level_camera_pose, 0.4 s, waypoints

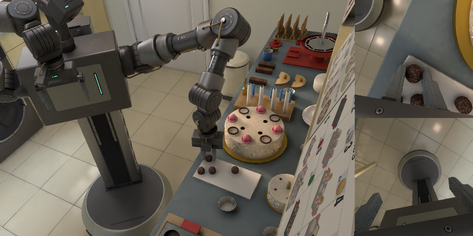R -400 557 748, 0 100 0, -98 0 -22, 110. L 26 892 770, 0 100 0, 97 0 -22, 27. Base. Camera 1758, -7 66 75, 99 10 0
R400639437500600500402500478110 L507723443500600500597500478027 B500500500

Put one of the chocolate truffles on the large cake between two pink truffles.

L507721443500600500597500478025
